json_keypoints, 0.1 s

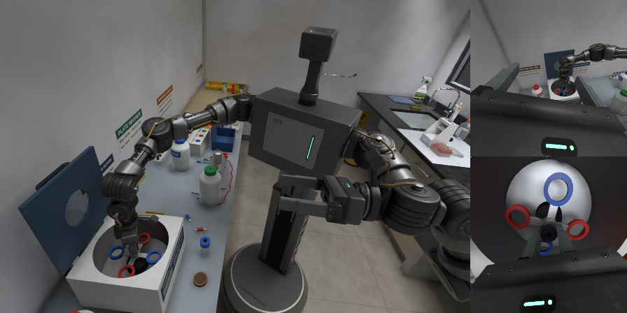R 642 -302 167, 0 0 -100, 53 85 0, 31. L 548 158 644, 41 -91 -7, -87 -37 -32, 110. Base. Camera 890 264 940, -69 -46 -56, -59 80 7
{"right": {"points": [641.9, -302.4, 286.9, 628.3, -323.5, 166.9, 655.4, -280.6, 167.0]}, "left": {"points": [498.0, 266.9, 652.2, 491.0, 133.8, 622.8, 604.2, 182.1, 664.9]}, "base": [0.0, 0.0, 0.000]}

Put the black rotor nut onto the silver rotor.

{"right": {"points": [641.4, -301.7, 284.7, 624.5, -328.0, 164.7, 657.9, -274.9, 164.8]}, "left": {"points": [498.2, 266.7, 652.1, 491.3, 133.5, 622.8, 604.4, 181.9, 664.9]}}
